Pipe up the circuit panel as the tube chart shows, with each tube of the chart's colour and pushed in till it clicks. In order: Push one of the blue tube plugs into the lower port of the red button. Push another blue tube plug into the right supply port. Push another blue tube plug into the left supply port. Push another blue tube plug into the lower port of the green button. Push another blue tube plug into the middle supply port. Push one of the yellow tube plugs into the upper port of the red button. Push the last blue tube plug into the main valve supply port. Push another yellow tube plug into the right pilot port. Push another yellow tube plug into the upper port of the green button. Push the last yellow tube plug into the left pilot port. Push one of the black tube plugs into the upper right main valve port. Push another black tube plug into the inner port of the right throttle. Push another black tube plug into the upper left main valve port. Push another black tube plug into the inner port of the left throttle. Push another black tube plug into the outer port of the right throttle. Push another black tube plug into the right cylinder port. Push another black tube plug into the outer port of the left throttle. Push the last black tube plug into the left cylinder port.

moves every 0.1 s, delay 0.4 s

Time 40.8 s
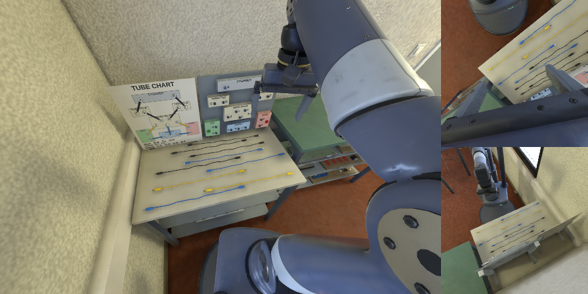C548 R538564339500600500401500511110e541527257

hold
B500500505
B499502518
B497503535
B496504550
B495505560
B495506565
B495506564
B496505557
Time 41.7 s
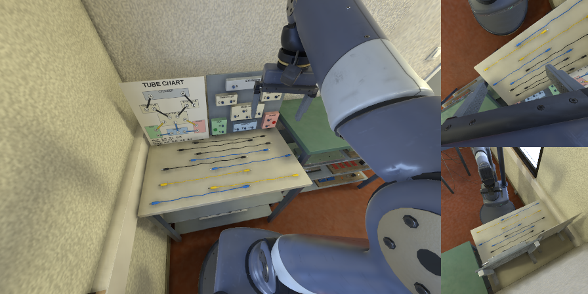C549 R538564339500600500401500511110e541527257

R501500500 B497504545
B498503531
B499501514
hold
hold
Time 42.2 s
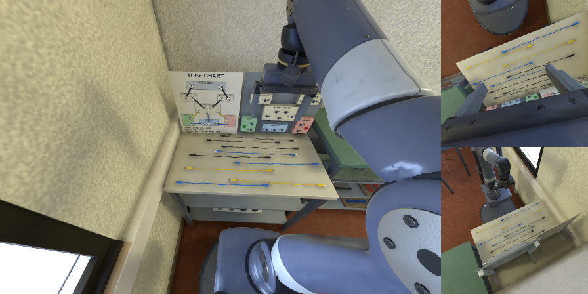C548 R538564339500600500401500511110e542527257

hold
hold
R501497500
R501491500e500491500
R500483500e500482500
R500478500e500478500
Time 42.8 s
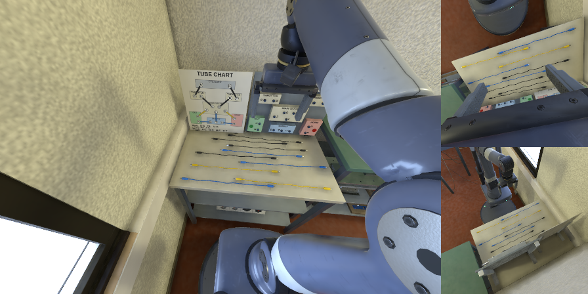C548 R538564339500600500401500511110e541527257

R501479499e500479500
R501483499e500481499
R500491500e500489499
hold
R501500500
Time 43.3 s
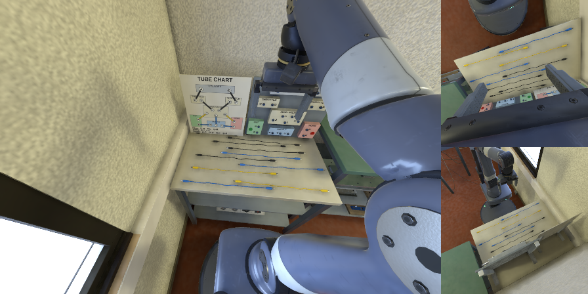C548 R538564339500600500401500511110e541528258

hold
hold
R506507503501503500496
R513517508502507500485
R524530514504513499500
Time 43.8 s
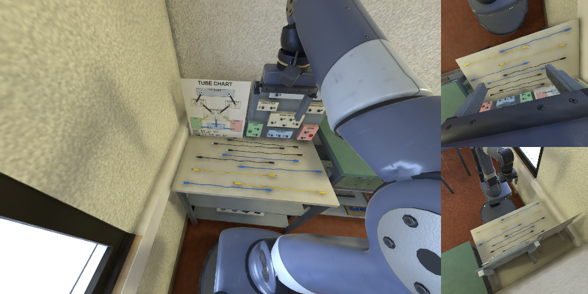C548 R538564339500600500401500511110e541527257

R532541519506519498485
R537547522507521498500
R539550524508522497485
R540551524508523496500
R539551524507523495485
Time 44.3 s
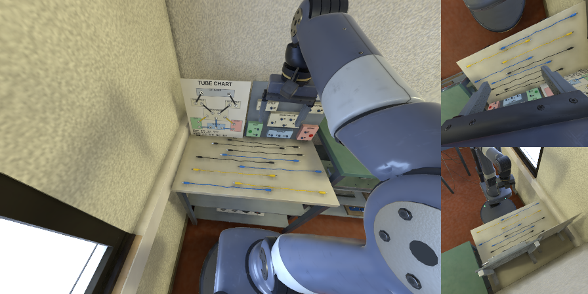C548 R545574344501600504403500525091e541527258

R539550524506523495500
R539551524506523494484
R539551524506522494500
R539551524506522493485
R539551523505523493500
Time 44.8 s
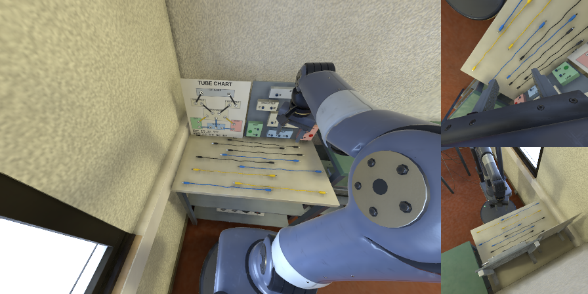C548 R565601357511598514422500563059e542527266

R539550523504523493488
R538549524504522493500
R537549523503521492500
R536547522502521492500
R535546522502520493500
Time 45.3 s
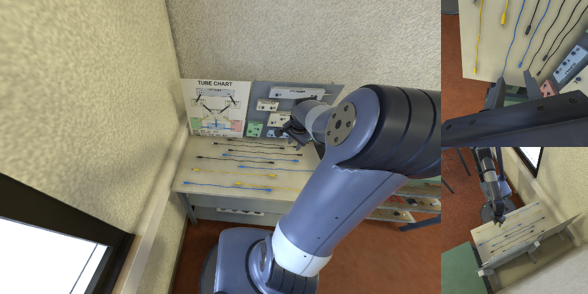C548 R587629369528595514455501589031e548531288

R533543521502519493500
R529539518501517493500
R522529514500513495500
R515518509501509496500
R507508504
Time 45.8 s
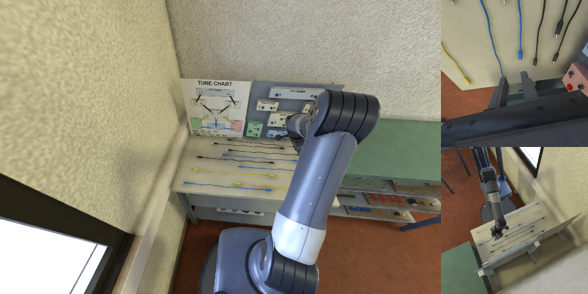C549 R606655381544590503493501600026e558547315

R502503501500501499500
hold
hold
hold
hold
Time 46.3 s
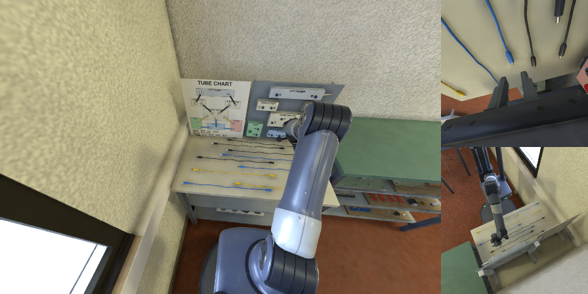C549 R614667386550587495511500599026e564561329

R500498499
R499498498
hold
R500499499
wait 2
R499507499
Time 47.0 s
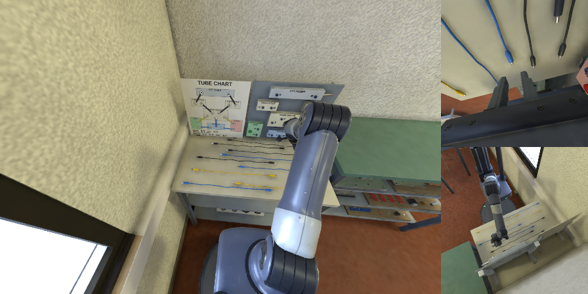C549 R614667387550587494511500599026e564561329

R499515498
R499522498501501500500
R499524498
R499522498
R500516499500500500500
R500510499
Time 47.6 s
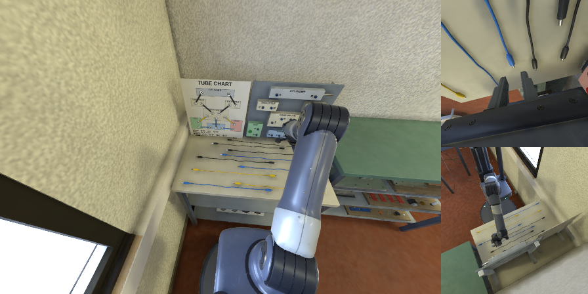C549 R614670386550587494510501599026e564563330

R500506500
hold
R500501499500500500497
hold
hold
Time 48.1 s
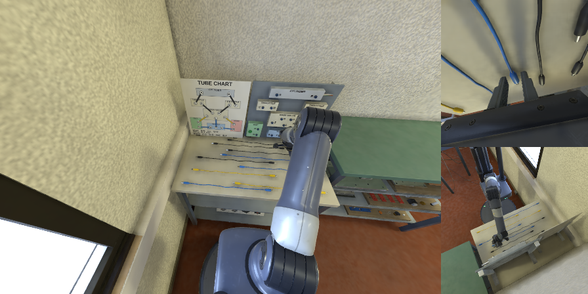C549 R614680386550587494512500599026e565569334

hold
hold
R500500499500500501495
R500499499500500501477
hold
hold
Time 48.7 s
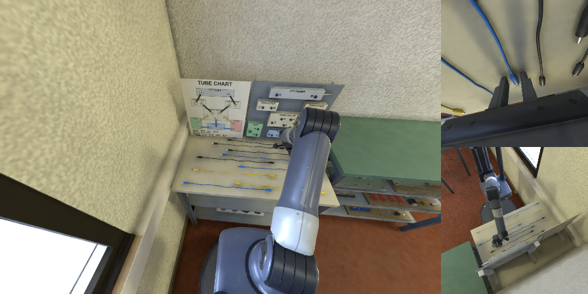C549 R614681386550586494512500599023e566569334

hold
R500498499
R499494499
R500489499501499500500
R502483500501496503500
R505478502501492507500
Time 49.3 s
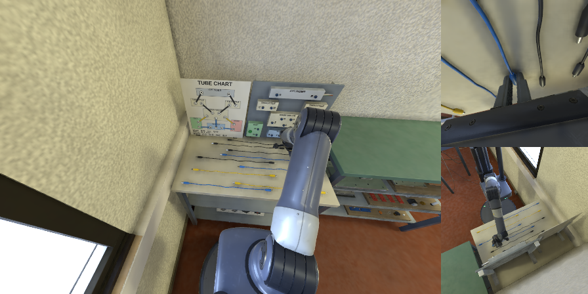C549 R614681386549587494512500599011e566569334

R510480504500484512500
R514483506499477514500
R517484508499472509500
R518485508500469501500
R518485508504469493500
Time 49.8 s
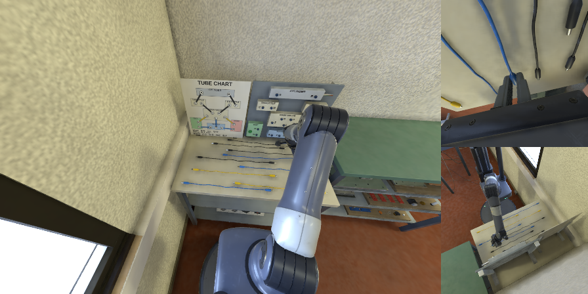C549 R615674386545589498506500600011e566564330

R516486508507470488500
R516488508507471489500
R516490508506471493500
R515492507503475496500
R512494505501479498500
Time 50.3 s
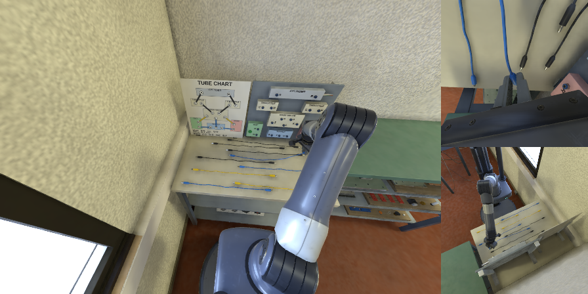C549 R623666391533593517456499590011e573558322

R510496505500481499500
R510496505501481500500
R513495507501477500500
R515493509500472500500
R513494507500474500500
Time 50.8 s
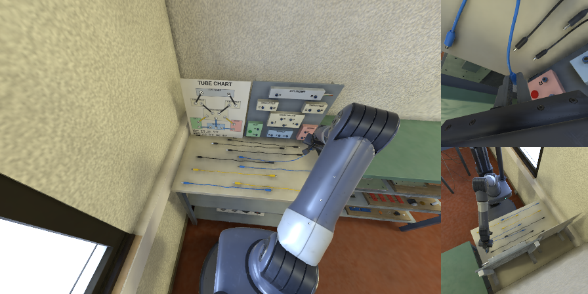C549 R631661395529586541419500558011e578556317

R509496504501482500500
R505497502501491499500
hold
R500499500500499500500
hold
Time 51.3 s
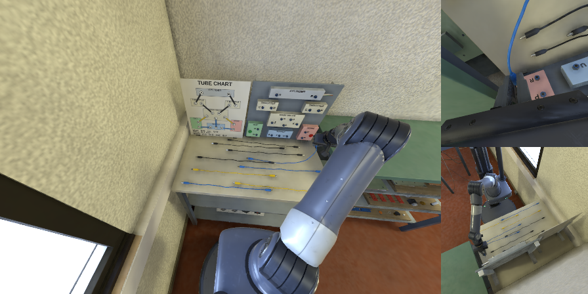C549 R638659399509586550402499519011e587562316

hold
R495503503
R490508508
R486513512
R484515515500499499500
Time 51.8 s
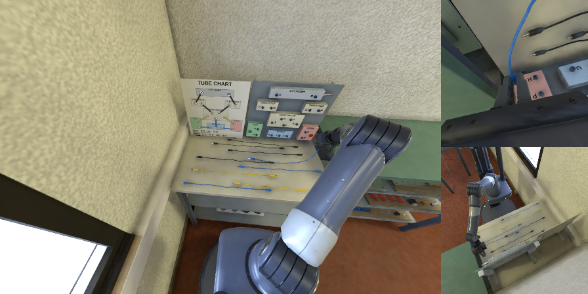C549 R640658400505586551401500510011e589563316

R484516516
R484515516
R489510514500500500500
R494505512
R499501510
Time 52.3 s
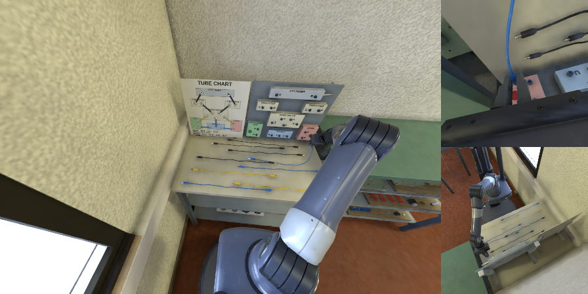C549 R634664405505586551401500510011e587566320

R500499509
R501499509
R501498509
R501499510
R501499511
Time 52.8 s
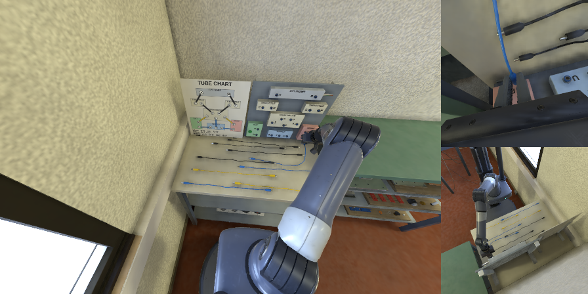C549 R630669413505586551400500510011e586572325

R501499512
R501499512
hold
R501499508
hold
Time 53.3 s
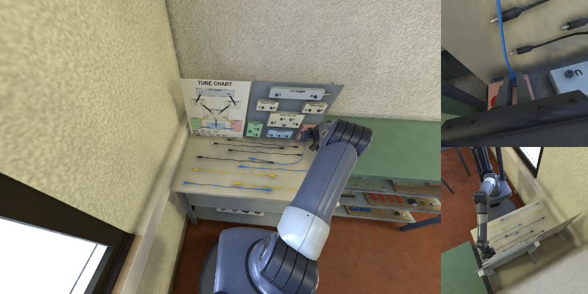C548 R630669418505587550400500510011e586575328

hold
R500499502
R500499497
R499499496
R499499496
hold
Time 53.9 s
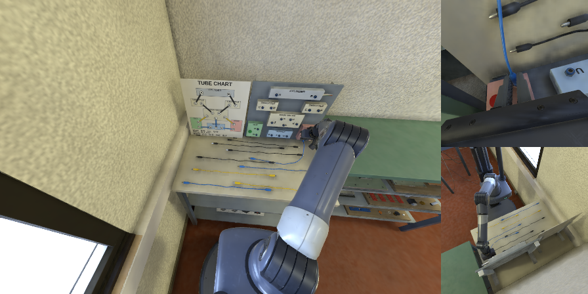C548 R630669419505587549400500510011e586577329

hold
R499499497499499500513
hold
hold
R500499498
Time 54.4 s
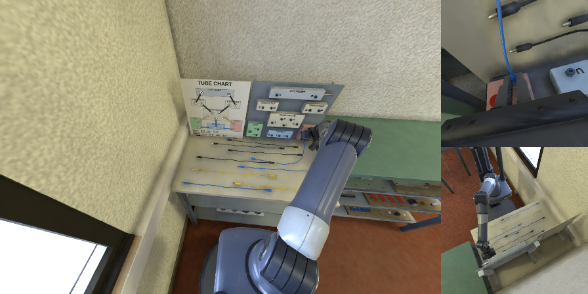C549 R630669418506586551400500510011e586575328

R500497497
R499493495
R499487490
R498480482
R493478474500498500500
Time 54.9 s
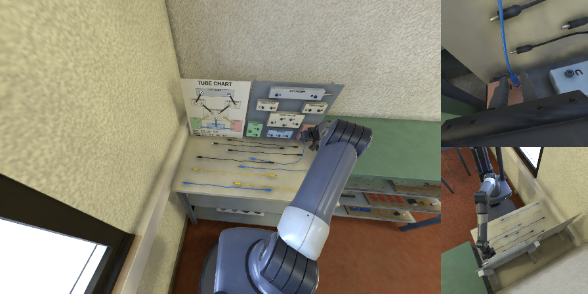C549 R630669417505586550400501509024e586575328

R484480468500493500500
R471485470500486500500
R456490477500478500500
R444494484499471501500
R439496488499468501500
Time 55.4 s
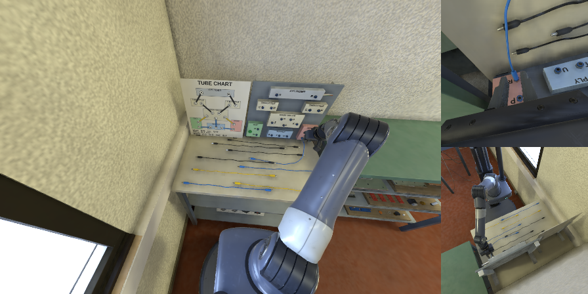C549 R628660409504586551400501507024e584566322

R436496489500466500500
R436497489500466500500
R437498489499466500500
R437499490499466501500
R440504490500468501500
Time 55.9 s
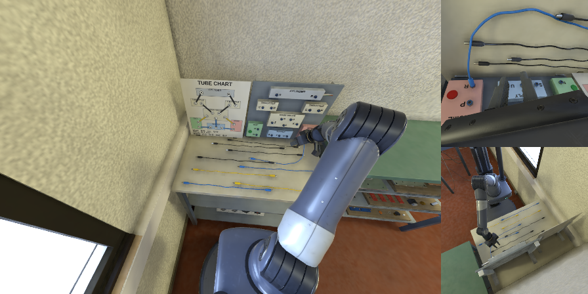C549 R601656398481586546408501460024e577554315

R445512490500470500500
R450518490499473500500
R456522492499476501500
R466520493500481501500
R477514495500487500500
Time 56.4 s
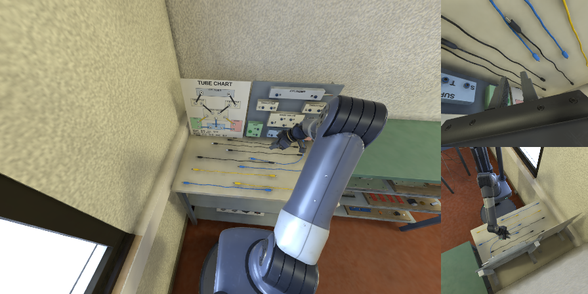C549 R569657393458587527447501415024e567551318

R486507496500493500500
hold
hold
hold
hold
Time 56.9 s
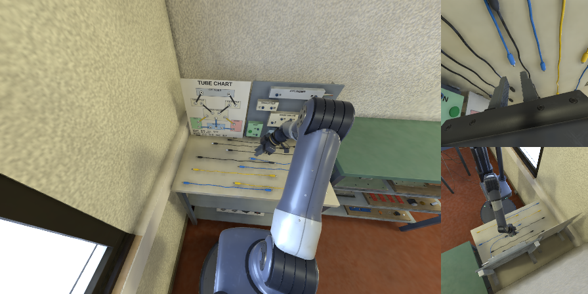C549 R550667390451587509481500402024e561557326

R499507500
R499515501
R498522501500501500500
R499524501
R499522499
R500516499
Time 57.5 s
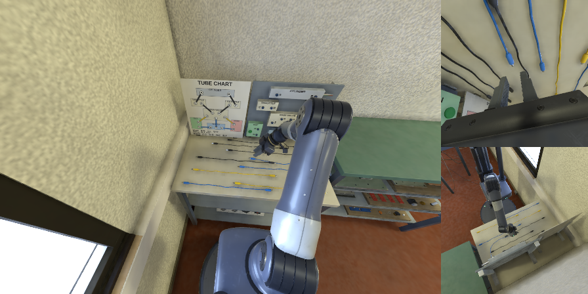C549 R549668390451587509481500402024e560558327

R500510499
R500506499
R500505499
hold
hold
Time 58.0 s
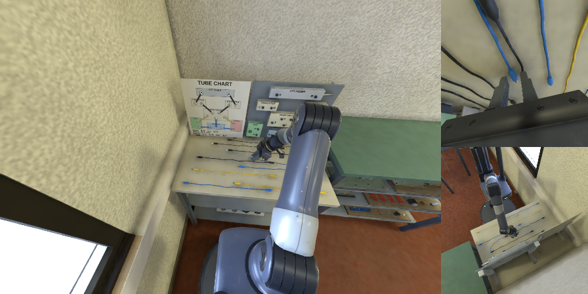C549 R548680390451587509481500402024e561564332

hold
R501502499501500499494
R502499498501500499476
hold
R502500500
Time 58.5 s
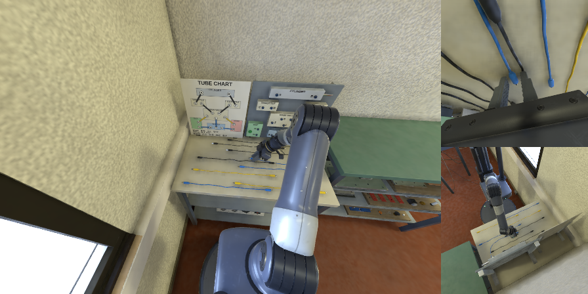C548 R548680390451586509481499402024e562565333

hold
hold
R500496500
R501491500500501500500
R506484501500504500500
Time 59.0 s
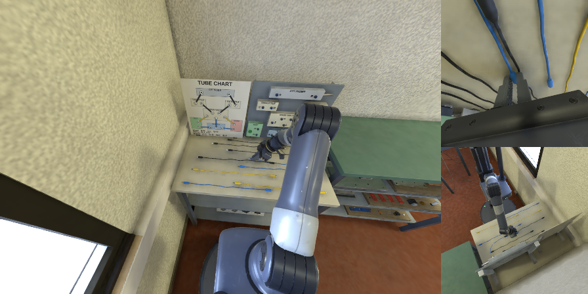C549 R549680390451587509481500402011e562564332

R514480502500509500500
R525481504500517500500
R536484507500524501500
R545487509501529501500
R549489510501532500500
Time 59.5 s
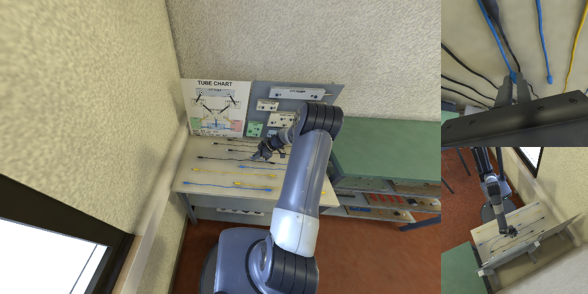C549 R550677390451587511478500402011e562562330

R550489510500533500500
R550489510500533500500
R549490510501533499500
R549491510501532499500
R546493511500530500500
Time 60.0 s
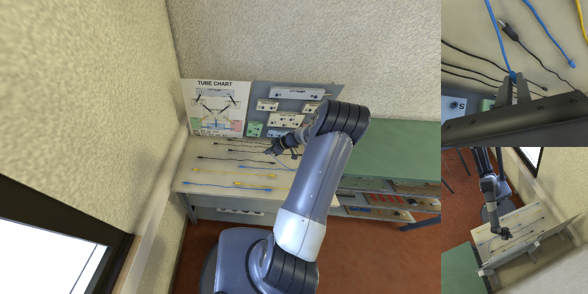C549 R570669394460586532438500422011e569557323

R544496513500529500500
R539499514501526499500
R535499514501523499500
R525499510500517500500
R516499506500511500500
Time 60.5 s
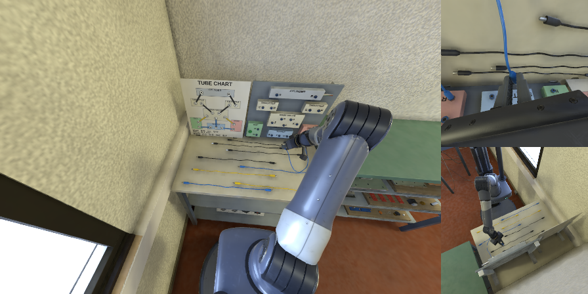C549 R596664400485586549404500471011e574555319

R508499502
hold
hold
hold
hold
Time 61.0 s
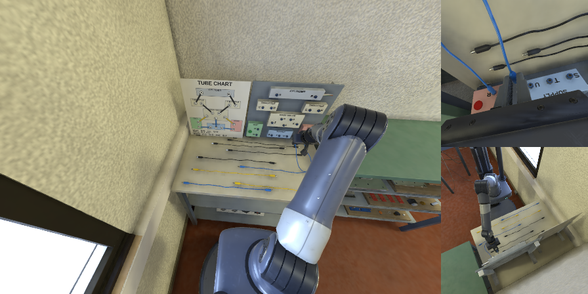C549 R612664407504586551400500508011e576559321

R494502504
R488504508
R484506512
R483505515
R488504515
R494502512
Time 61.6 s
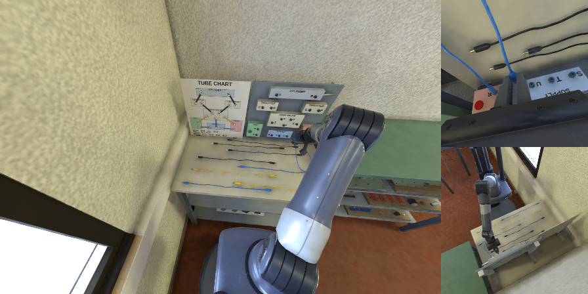C549 R611665408505586551400500509011e576560322

R499500510
R500499508
R501499508
R501499507
R501498506
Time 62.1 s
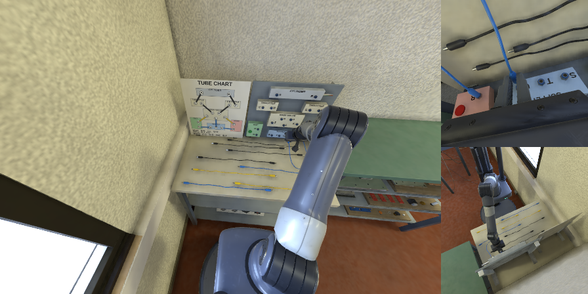C549 R606667415505586551400500509011e573563326

R500499506
R500499505
hold
hold
R500499507501501500500
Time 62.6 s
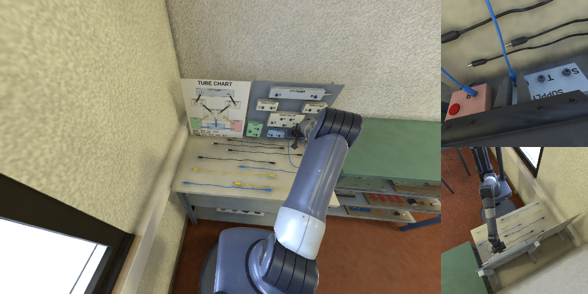C549 R606667419504586550400500509011e573566329

R501499510500501500500
R501499513500500499500
R501499515501500499500
R501498515
hold
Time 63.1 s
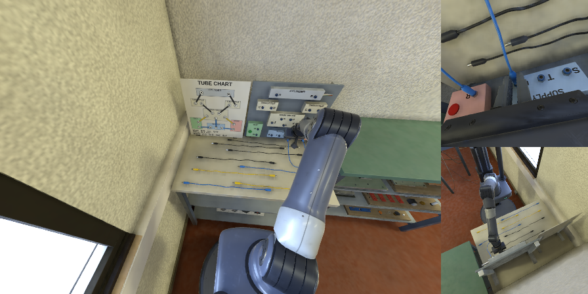C548 R606667420505587549400500510011e573566329

hold
R501498512504500500500
hold
hold
R500499504
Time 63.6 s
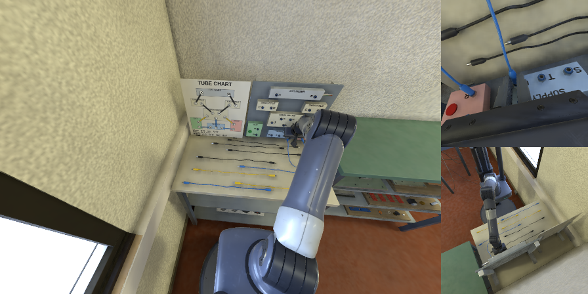C548 R606667421505589545400500510011e573568331

R500499498
R499499496
hold
hold
R499499500499499500500
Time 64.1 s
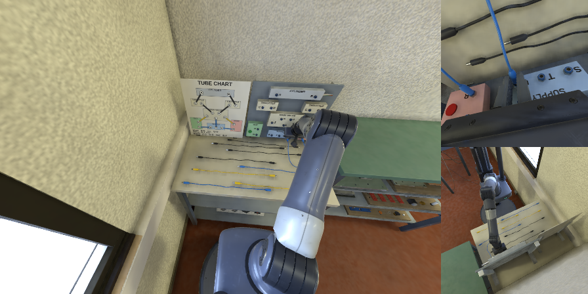C548 R606667421505588547400500510011e573568330

R500499502
R500499506499500500500
R501499510499500500500
R501499513500500500500
R501499514501500500500
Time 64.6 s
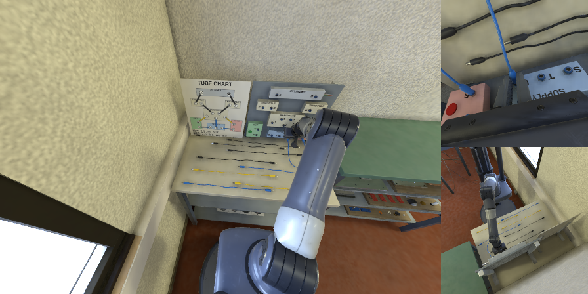C549 R606667420505588548400500510011e573567330

R501499514
hold
hold
R500499503
R500499498
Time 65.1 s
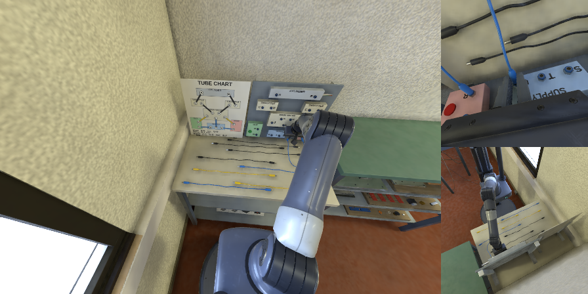C548 R606667422504590543400500509011e573570332

R500499497
R500499497
hold
hold
R500499497500500500513
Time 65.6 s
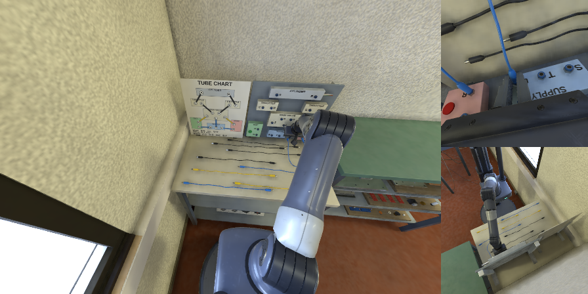C549 R606667422505589545400500509011e573569331

hold
hold
hold
R499496497
R499489493
R499483490
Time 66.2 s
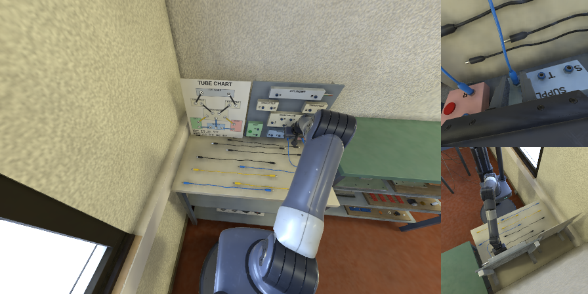C549 R606667421505589545400500509024e573569331

R499481489
R499486491
R500493495
hold
hold
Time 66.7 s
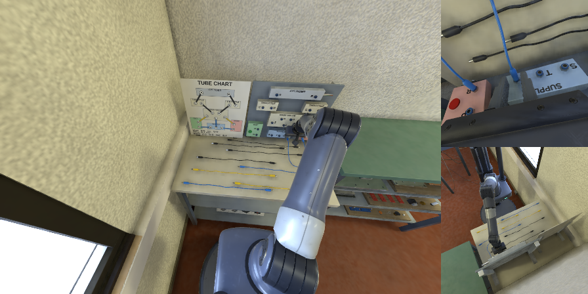C549 R606663419505589545400500509024e573565328

hold
R499496491
R499491482500501500500
R501480472500505500500
R505469467501509500500
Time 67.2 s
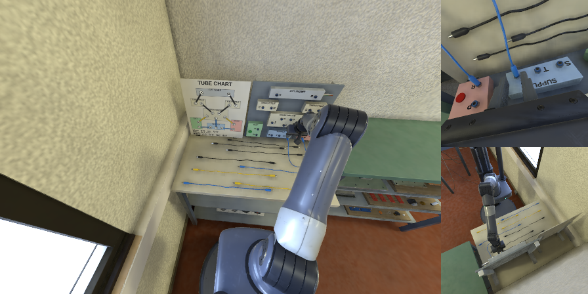C549 R606660417505589545400500509024e572562326

R512459467501516500500
R518457470500522500500
R523472471500527500500
R527491468501532500500
R529513466501535499500
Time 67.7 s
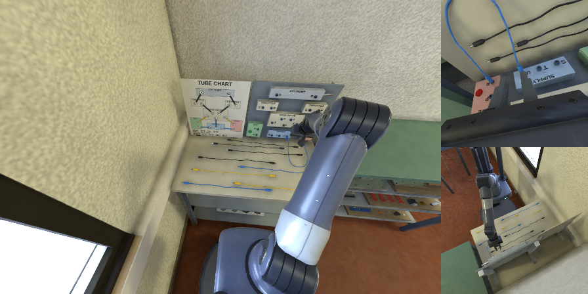C549 R608650404509589545402500519024e570552317

R529528465501535499500
R530538465501536499500
R530541465500536499500
R529540465500535499500
R526534468500532498500
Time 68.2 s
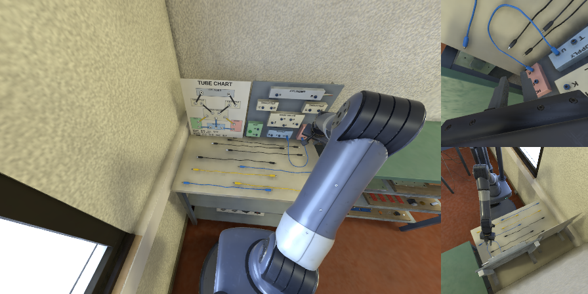C549 R621644388533588535428500569024e567543307

R520526475500525499500
R513516484500516499500
R506507491500508499500
hold
hold
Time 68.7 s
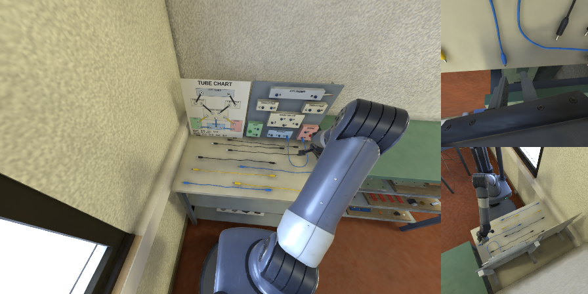C549 R636664370549587509482500598024e574552314

hold
hold
R501507500500501500500
R502516500
R502523499500501500500
R502524499500501500500
